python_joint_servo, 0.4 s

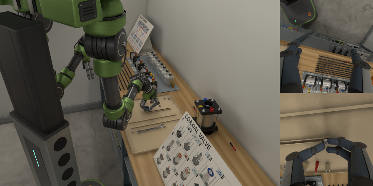R joints -21 2 96 -34 -76 -120, 504 -120 884, 0 0 -100, -81 59 0, 3, tips 0 -12 129, 12 11 131, -12 6 129. L joints 7 -6 130 -34 -99 -135, 414 321 1040, 0 0 -100, 42 91 0, 126, tips 0 75 145, 12 -74 147, -12 -74 147. Torso joints 735. Base. Camera -461 -785 1780, 66 51 -55, 61 -79 1
right.servo_j([-0.372, 0.028, 1.668, -0.596, -1.322, -2.097])
right.gripper.move(0.003)
right.move_thumb(0.000, -0.012, 0.129)
right.move_index(0.012, 0.011, 0.131)
right.move_middle(-0.012, 0.006, 0.129)
left.servo_j([0.117, -0.098, 2.277, -0.586, -1.730, -2.354])
left.gripper.move(0.126)
left.move_thumb(0.000, 0.075, 0.145)
left.move_index(0.012, -0.074, 0.147)
left.move_middle(-0.012, -0.074, 0.147)
torso.move(0.735)
base.move(0.000, 0.000, 0.000)

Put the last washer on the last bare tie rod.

right.servo_j([-0.372, 0.032, 1.711, -0.590, -1.362, -2.125])
right.gripper.move(0.000)
right.move_thumb(0.000, -0.009, 0.128)
right.move_index(0.012, 0.007, 0.129)
right.move_middle(-0.012, 0.007, 0.129)
